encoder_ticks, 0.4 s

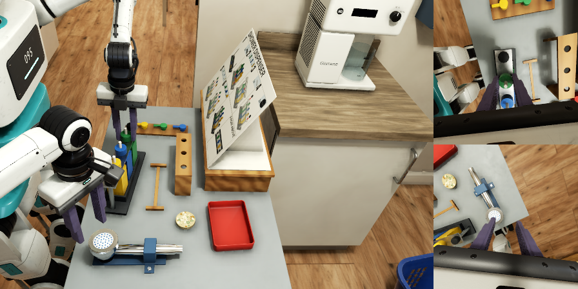R joints 119 80 -107 133 -79 95 88, 315 -321 1014, 0 0 -100, -59 -81 0, 50. L joints 115 18 -114 116 107 -66 -5, 346 44 956, -1 0 -100, 100 -7 -1, 32. Torso joints 385. Base. Camera 481 -769 1638, 13 75 -65, 99 -8 10
3407,2961,829,3556,1153,3134,3052,50,3362,2250,746,3367,3263,1294,1996,32,385,0,0,2048

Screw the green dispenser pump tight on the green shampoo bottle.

3406,2961,828,3556,1153,3134,3051,50,3315,2263,793,3364,3226,1245,1399,22,385,0,0,2048
